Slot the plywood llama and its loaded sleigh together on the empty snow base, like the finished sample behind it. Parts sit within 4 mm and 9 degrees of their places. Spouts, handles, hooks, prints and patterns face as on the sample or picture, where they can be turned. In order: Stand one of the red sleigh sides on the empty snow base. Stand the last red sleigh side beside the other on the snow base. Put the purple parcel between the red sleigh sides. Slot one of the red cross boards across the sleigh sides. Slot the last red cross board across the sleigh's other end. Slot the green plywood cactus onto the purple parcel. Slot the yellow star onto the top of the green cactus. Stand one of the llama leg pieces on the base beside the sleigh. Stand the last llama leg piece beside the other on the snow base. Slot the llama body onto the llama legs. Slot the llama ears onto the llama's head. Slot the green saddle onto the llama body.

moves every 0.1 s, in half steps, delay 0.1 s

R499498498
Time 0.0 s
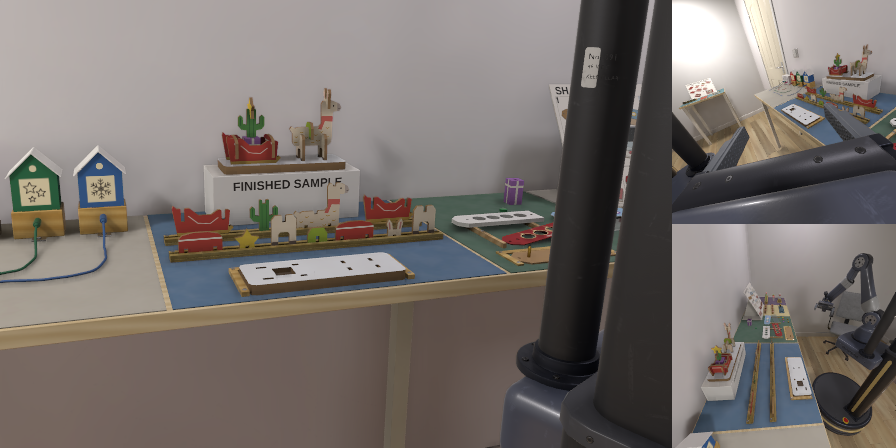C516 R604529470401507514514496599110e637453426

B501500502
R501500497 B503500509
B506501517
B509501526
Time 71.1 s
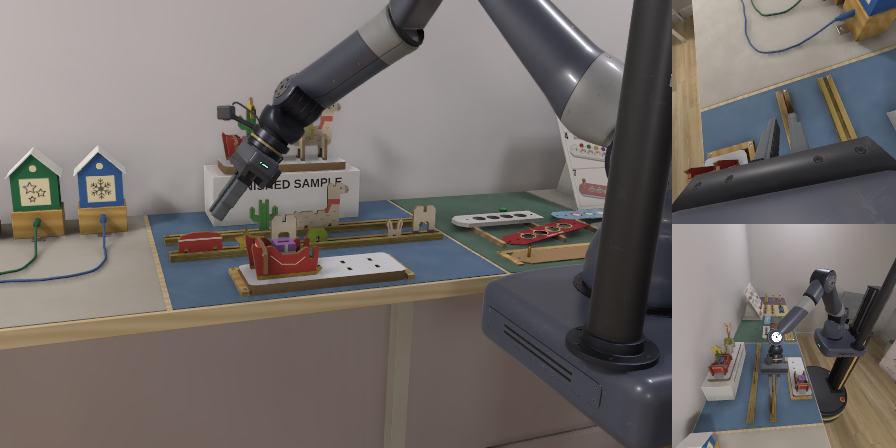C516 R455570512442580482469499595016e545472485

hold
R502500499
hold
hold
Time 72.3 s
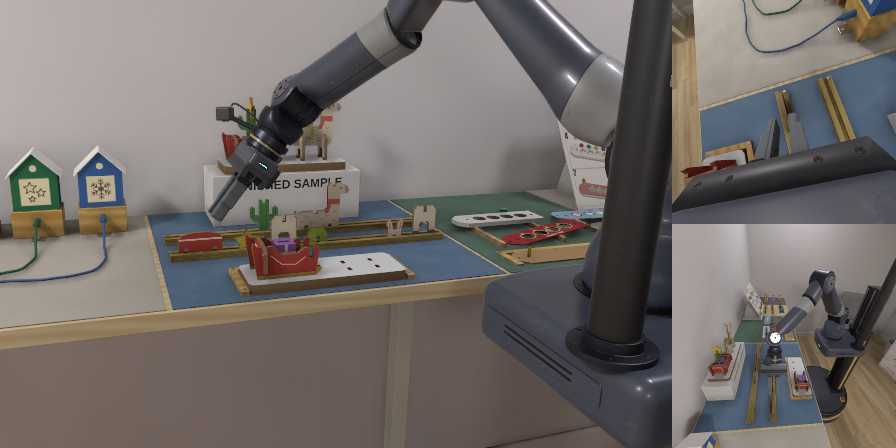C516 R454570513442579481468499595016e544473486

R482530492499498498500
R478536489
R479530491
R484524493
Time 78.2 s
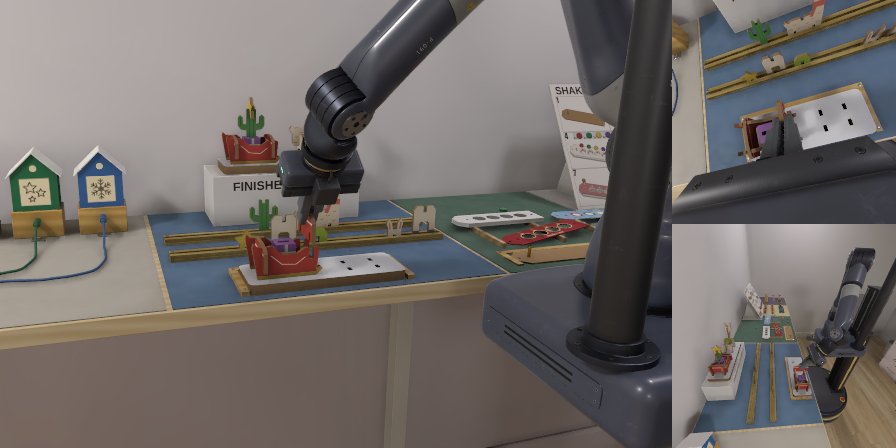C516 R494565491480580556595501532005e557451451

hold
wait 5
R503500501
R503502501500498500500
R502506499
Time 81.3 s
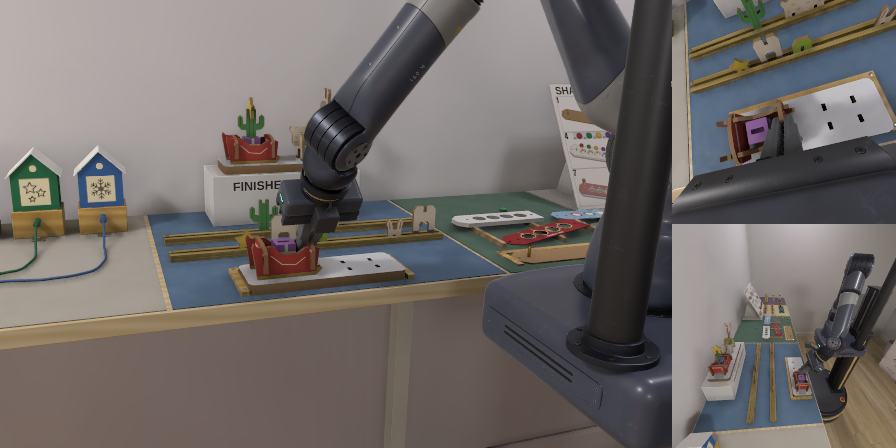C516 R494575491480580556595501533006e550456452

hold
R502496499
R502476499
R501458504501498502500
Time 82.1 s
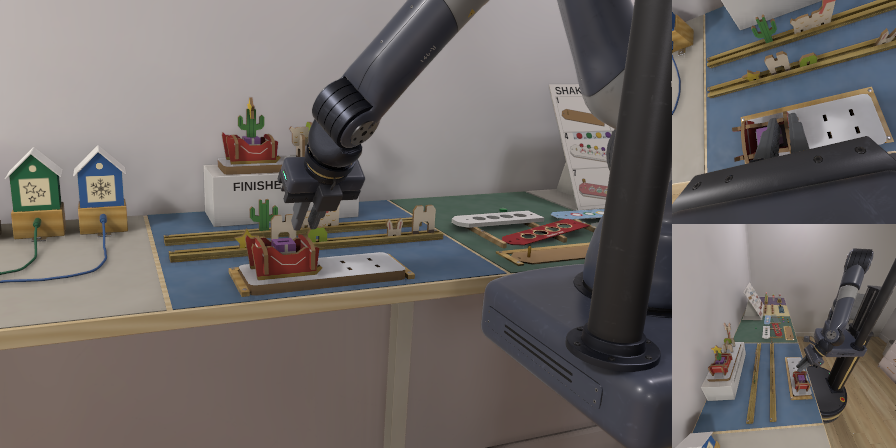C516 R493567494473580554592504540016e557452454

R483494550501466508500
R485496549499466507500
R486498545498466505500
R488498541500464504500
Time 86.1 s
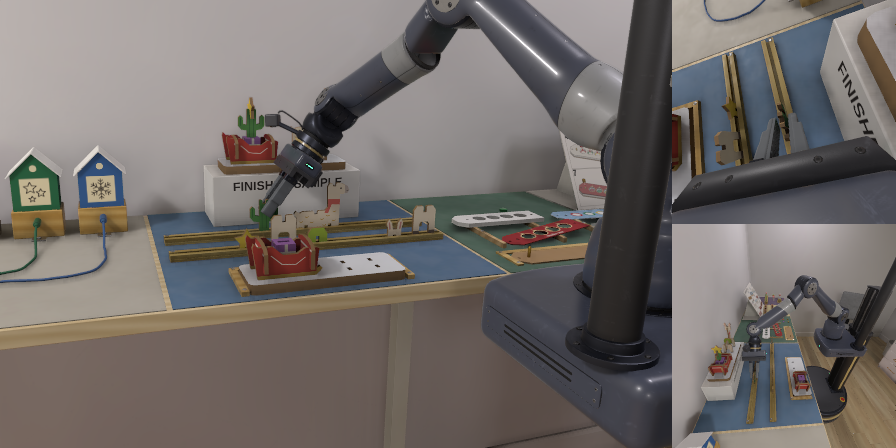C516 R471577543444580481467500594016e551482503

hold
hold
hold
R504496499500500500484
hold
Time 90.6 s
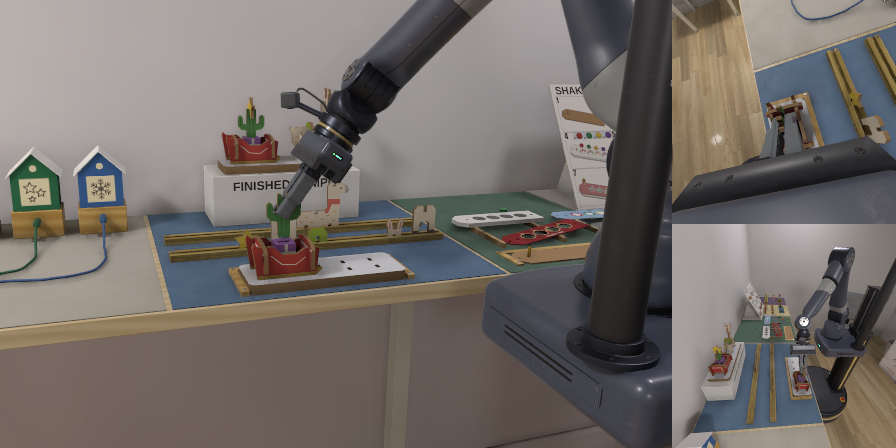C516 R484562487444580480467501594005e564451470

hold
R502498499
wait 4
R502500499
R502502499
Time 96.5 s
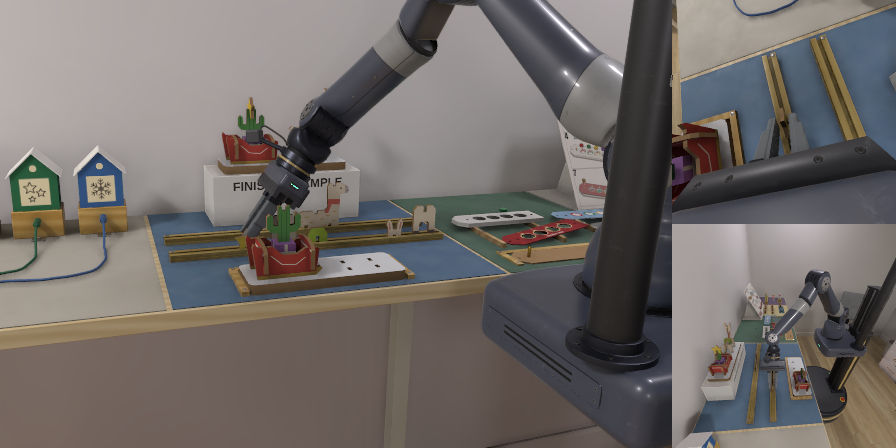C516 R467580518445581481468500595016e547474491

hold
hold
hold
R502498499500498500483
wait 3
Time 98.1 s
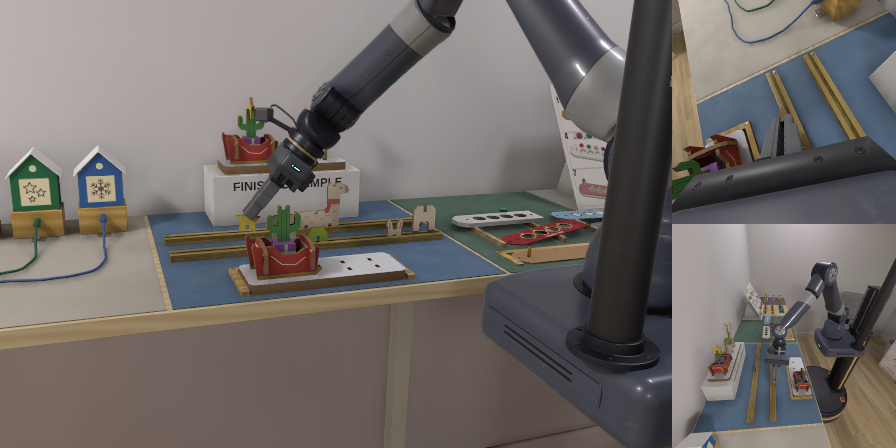C516 R468570515437577492486499599005e552466485

R511474478499534509500
R512476480500534506500
R512478482502536506500
R512478482501536504500
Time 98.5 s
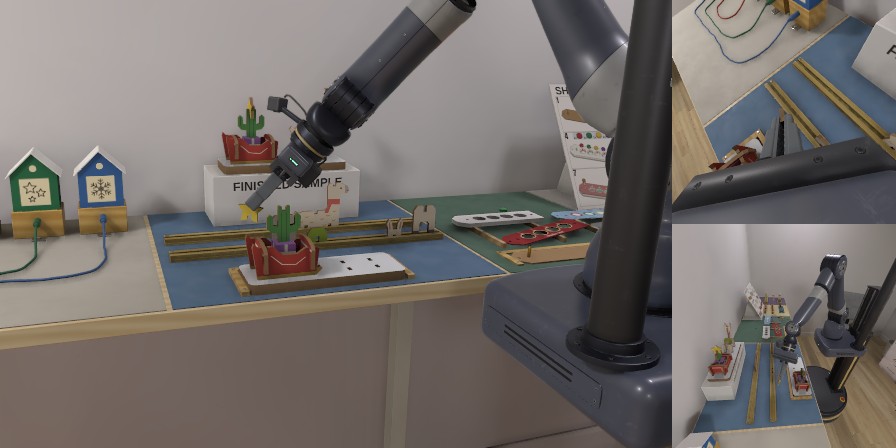C516 R470564511433573509512499599005e556458477

R514478481501534504500
R514478481503534503500
R516478481503536501500
R515478479501536502500
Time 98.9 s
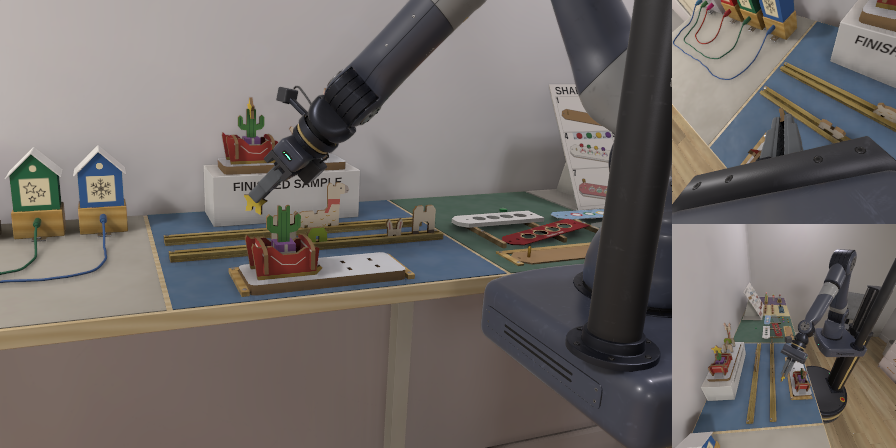C516 R473560507436571528539499592005e559453468

R516478481501536502500
R516480481500536500500
R516480481499536498500
R517478478497534499500
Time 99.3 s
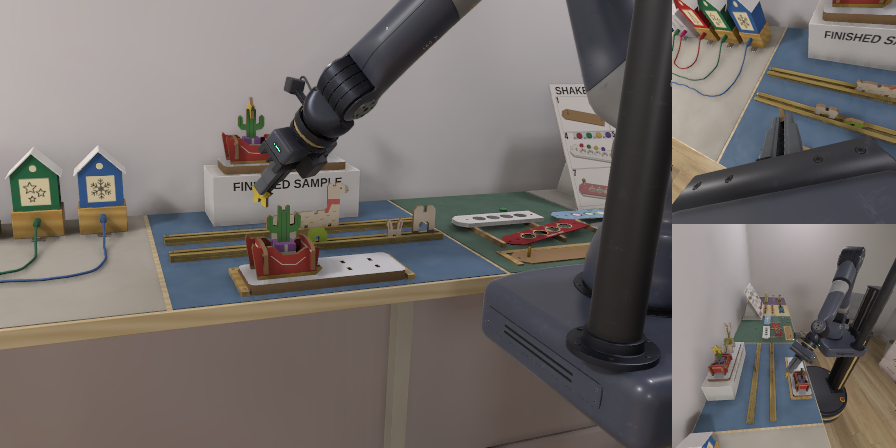C516 R476555502446571545563499578005e561450460

R519478477495534498500
R518480475495534498500
R518482475492534497500
R519480473492534497500
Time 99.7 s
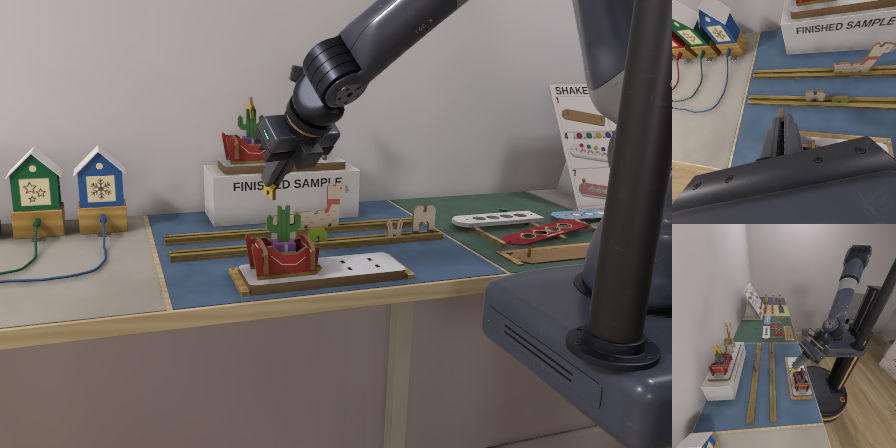C516 R480551497460574554581500559005e562448454

R520480470490534496500
R522482468487530494500
R521488466487524494500
R517496472492518497500
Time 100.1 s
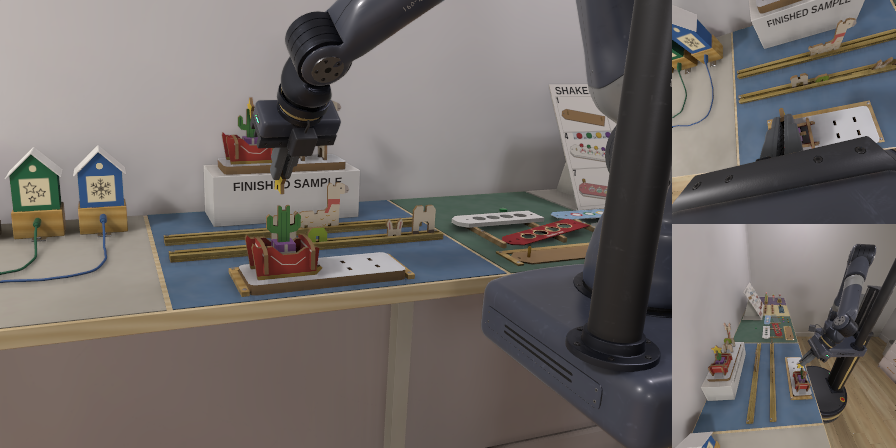C516 R484547490476580555593501538005e563448450

R509506486
R504512499
R501510502
hold
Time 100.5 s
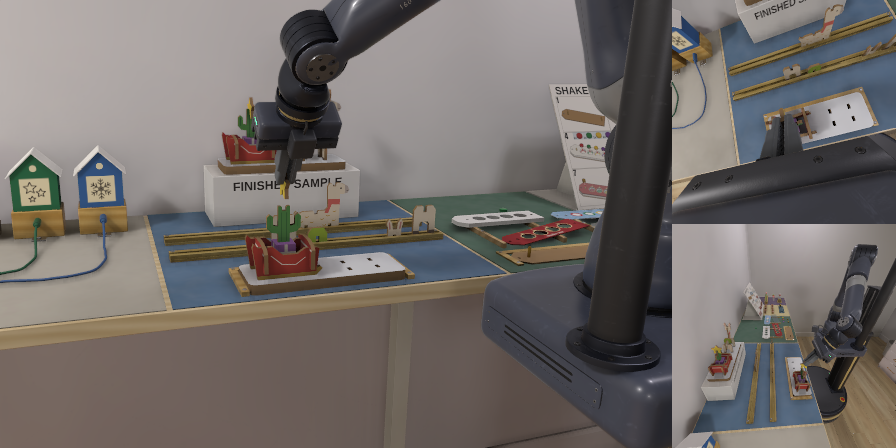C516 R486549487480581555595501532005e563448449

R502500499
hold
hold
R503500501
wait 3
R502506499497500499500
R500514500
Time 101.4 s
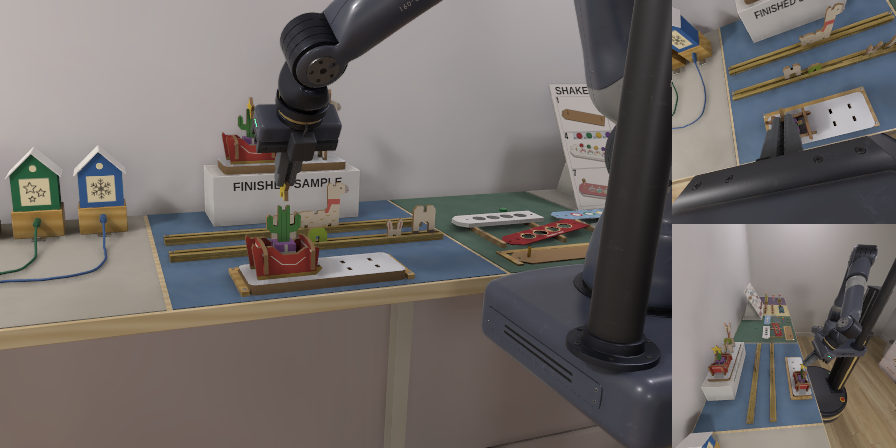C516 R486549487480581555595501532005e562448449

R501510502
hold
hold
hold
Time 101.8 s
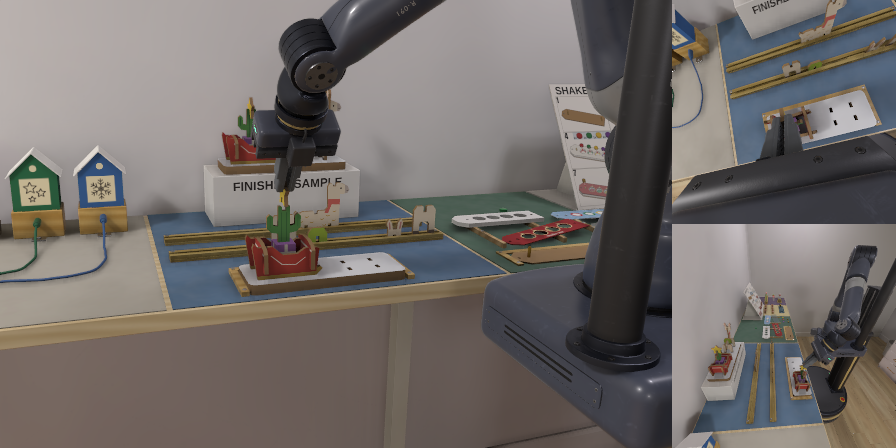C516 R486551487481582554595501532005e561449449

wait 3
R502500499
R502502499
R502504499
R502508499
R502512499
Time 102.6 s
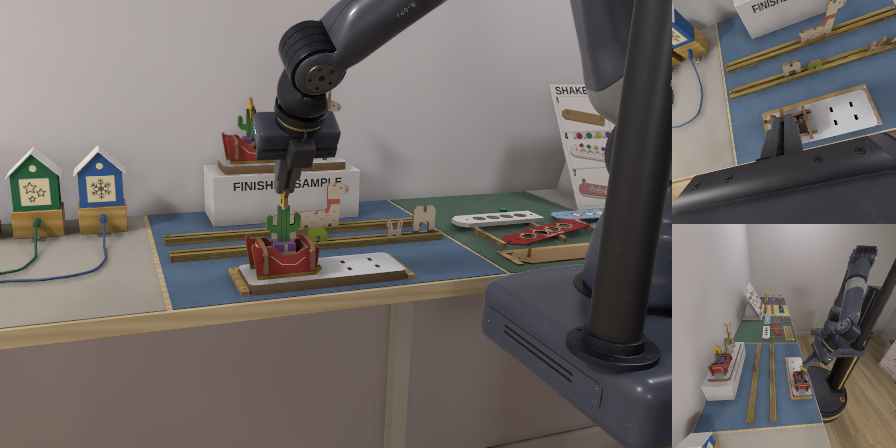C516 R486552487481582554595501532005e561449449

R503514501
R503516501
R502520499
R503520501
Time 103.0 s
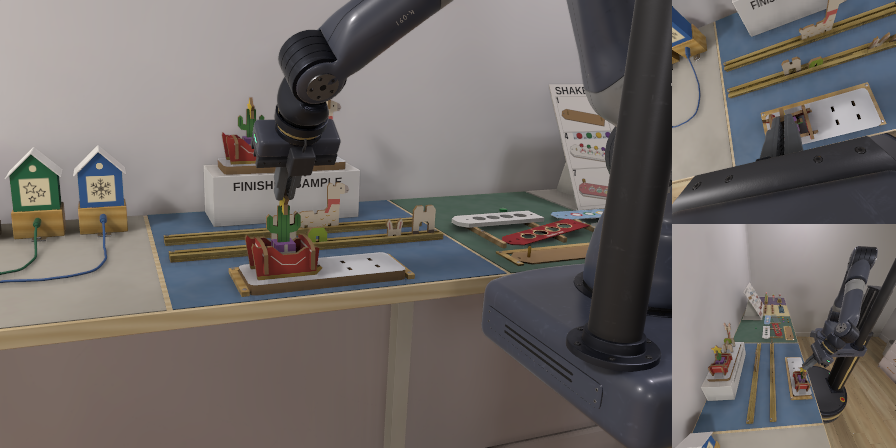C516 R486555487481582554595501532005e559450449

R503518501
R503516501
R501520502
hold
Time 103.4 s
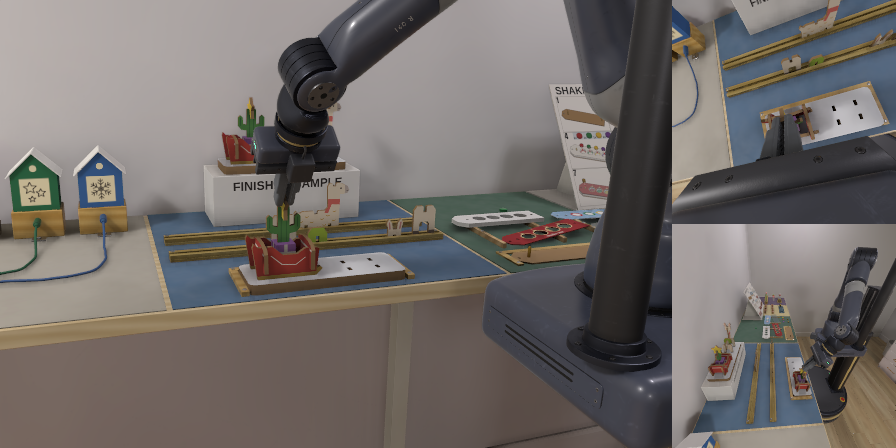C516 R486557487480581555595501532005e558451449

R503518503
R503510503
R504502500
R503500501
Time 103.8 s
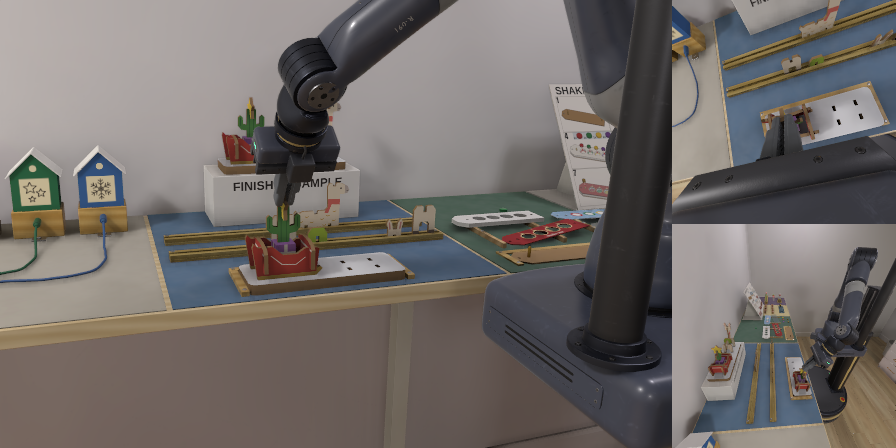C516 R486557487480582554595501532005e558451449

hold
hold
hold
R503500501498500501511
hold
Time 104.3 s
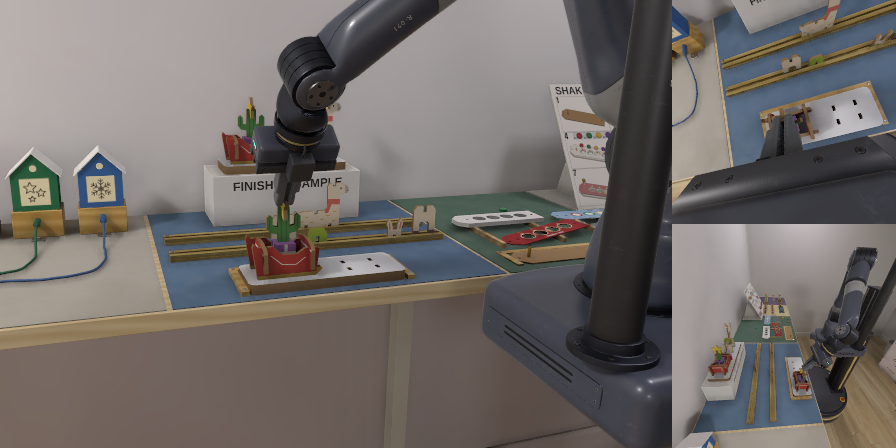C516 R486557487481582554595501532005e558450450

hold
hold
R503488501500498500500
R503468501
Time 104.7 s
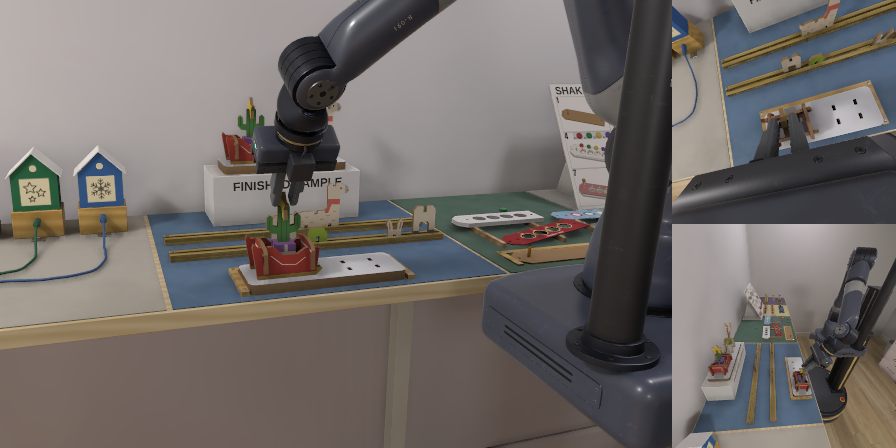C516 R486557487481582553595501532016e558450450

R502462510505492502500
R500476526509480507500
R500494537512470508500
R500504539511466506500
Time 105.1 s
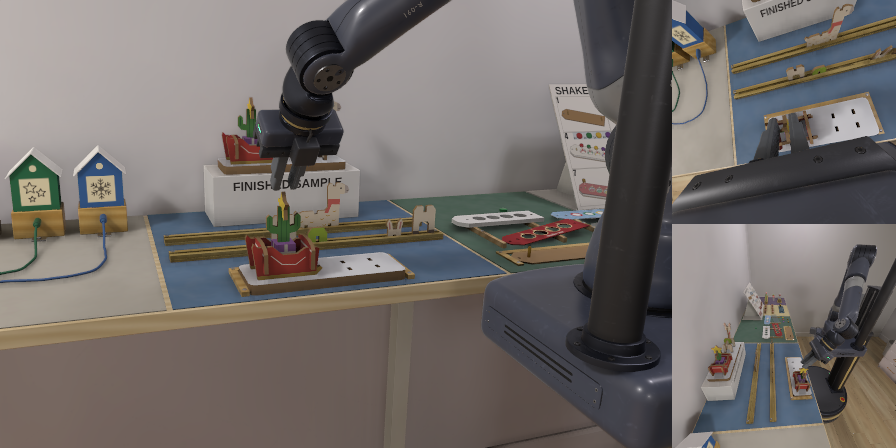C516 R485551489474580554592502540016e563448450

R500508537510464504500
R501510534510464503500
R502512532507464501500
R501512530505464502500
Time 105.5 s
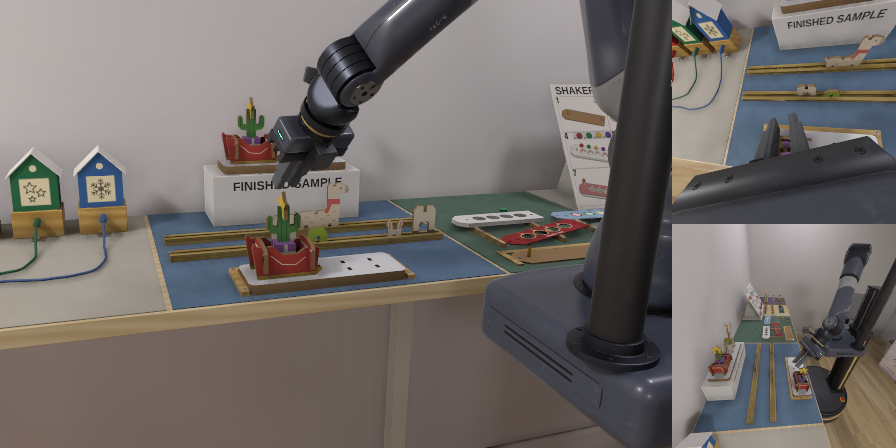C516 R485552498457574552578501563016e566447454

R503512529503464501500
R502512527503464501500
R502512527503462501500
R503514525499462498500
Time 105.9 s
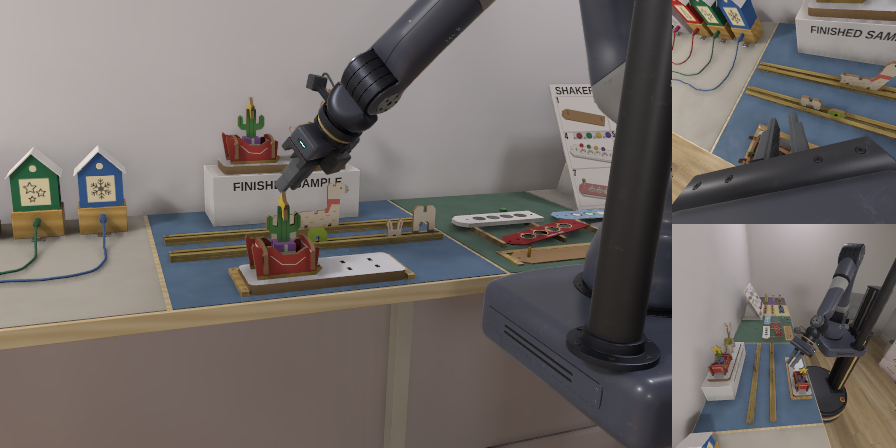C516 R485555504444572540557499582016e567447460

R504512526499464498500
R501512525499464498500
R503512525499464498500
R505514524499464496500
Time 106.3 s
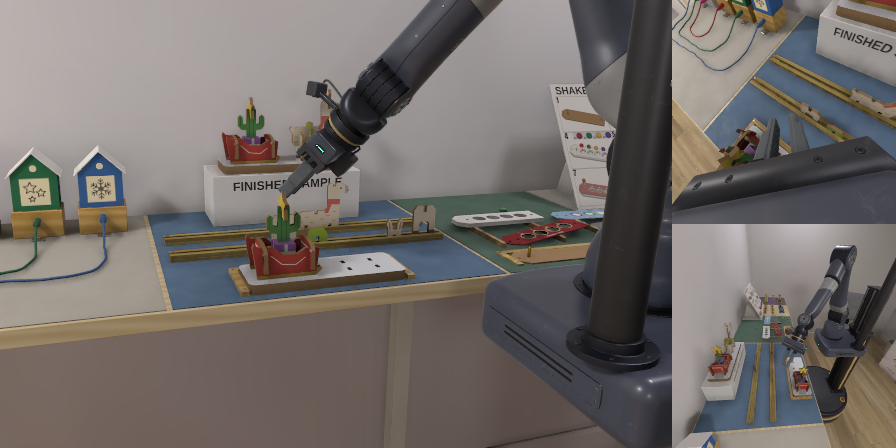C516 R485559510436573523532498595016e567449469

R505514524499464496500
R506514526498462494500
R508514525498464494500
R508516525499464492500
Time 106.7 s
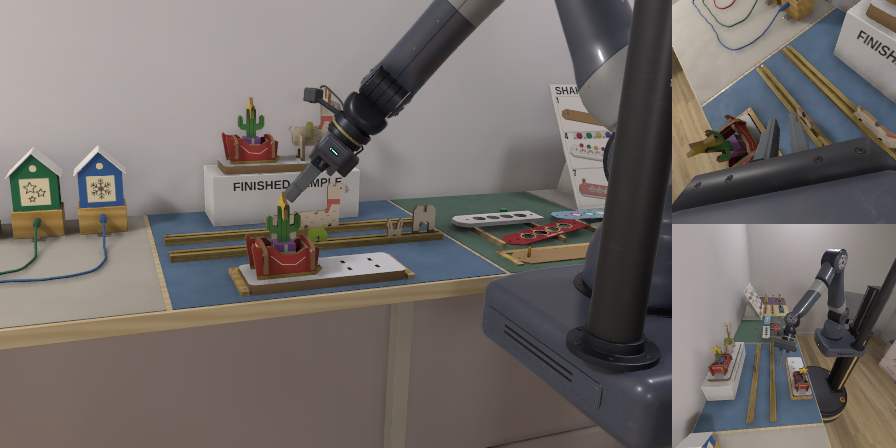C516 R485562515435576503504499600016e565454478

R507518527501464491500
R507520529501466491500
R508520525501472491500
R505518517500482494500
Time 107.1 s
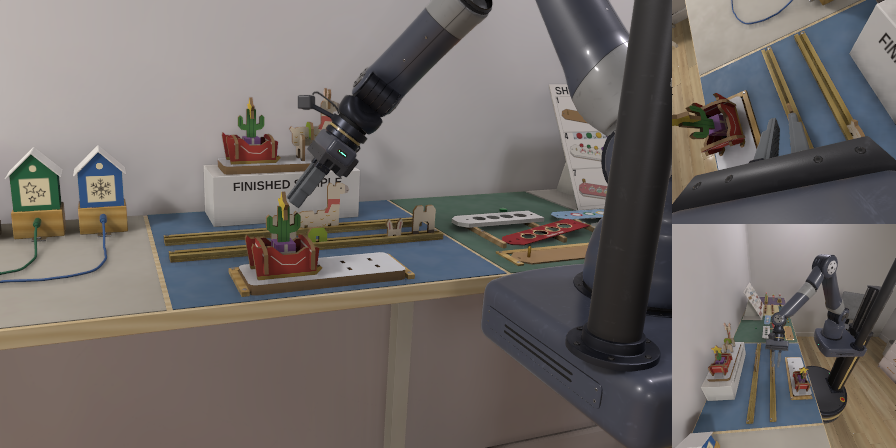C516 R486566522442580486476499597016e563460487

R502512510499492498500
R501506504500496500500
hold
hold
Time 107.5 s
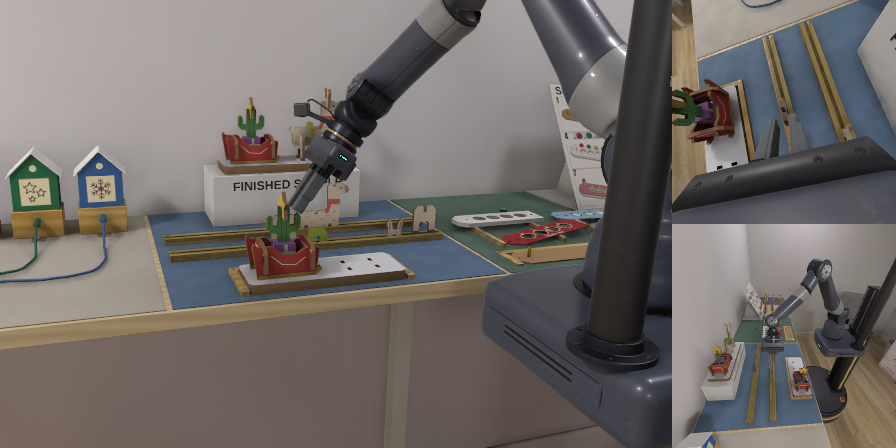C516 R487570524446582481467500595016e561464491

hold
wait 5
R492512497502500499500
R481528495
R477536492
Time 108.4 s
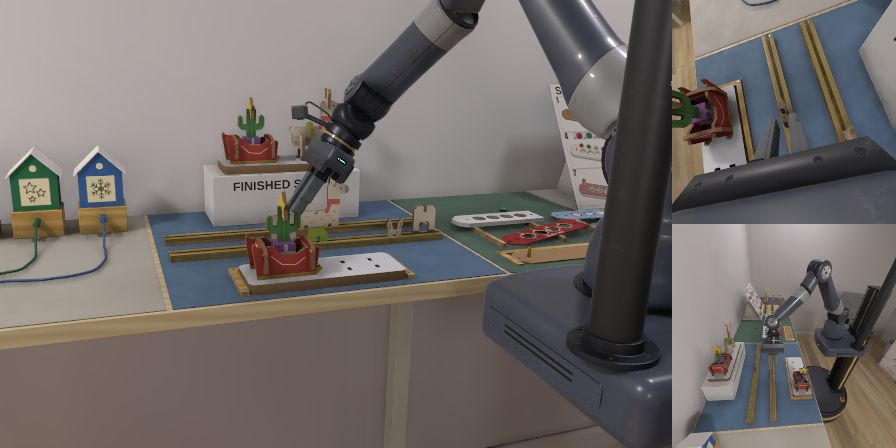C516 R485572524446582481467500594016e560464491

R480534493
R484526493
R490518496
R494510496
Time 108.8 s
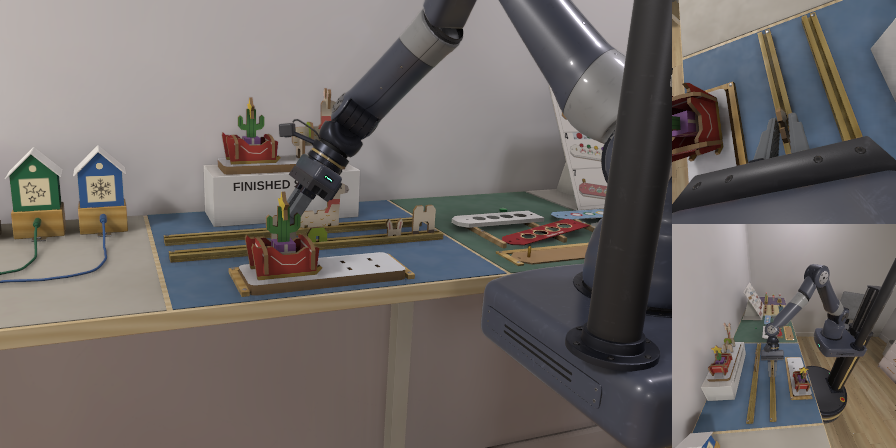C516 R481579523446582481467500594016e555469493

R499502498
hold
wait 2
R504498499500500500484
hold
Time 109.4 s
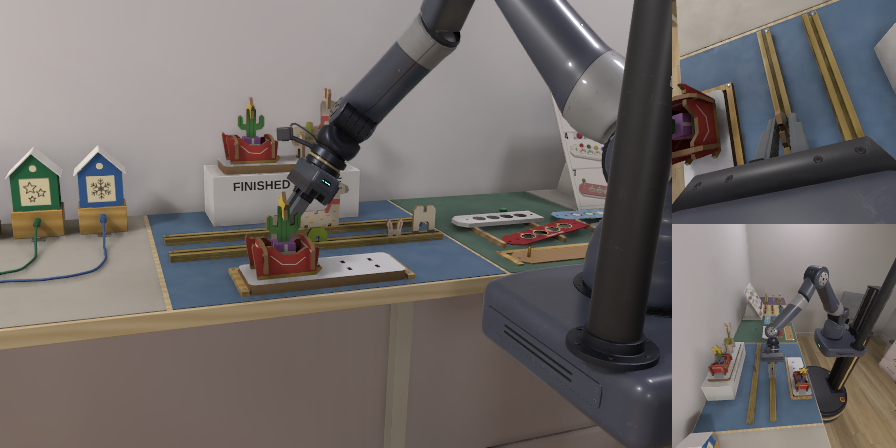C516 R480580523446582482467500594016e554470493

hold
hold
R502494499
R502476499501502502500
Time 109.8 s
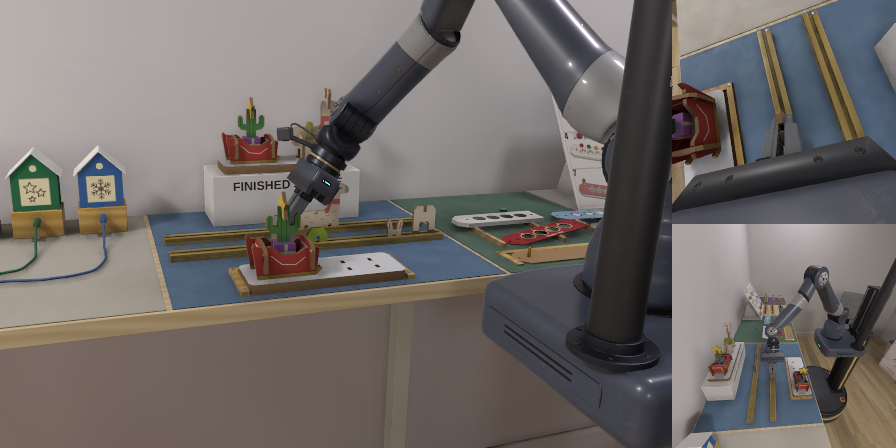C516 R480580522446582482467500594006e554470493

R504458499501506502500
R512462491499518503500
R519476482495532504500
R521484477493536505500
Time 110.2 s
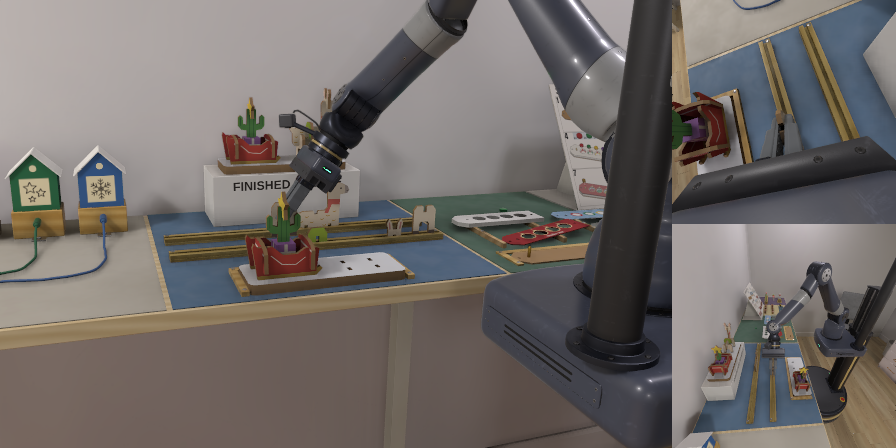C516 R481573522444581485474500596005e557465490

R520490479494536502500
R520494481494536500500
R520494481496536501500
R520494481496538501500
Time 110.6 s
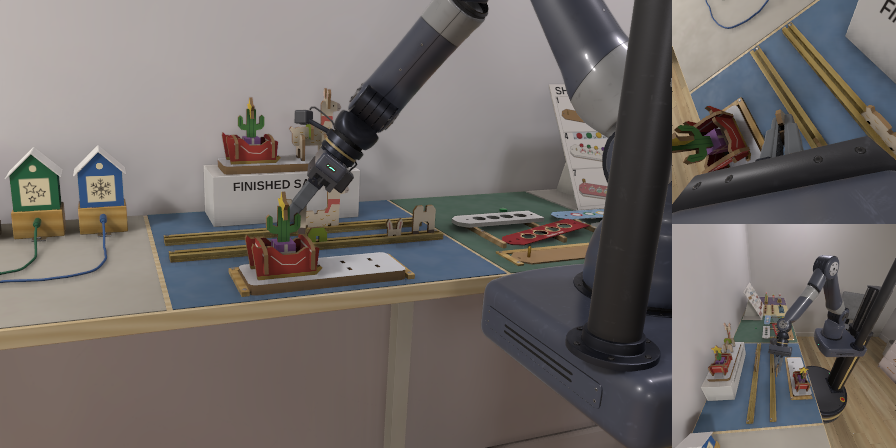C516 R485571517440580497501505600005e560459484

R520494481496538500500
R521496483497538499500
R521496483498536501500
R522496485498536501500
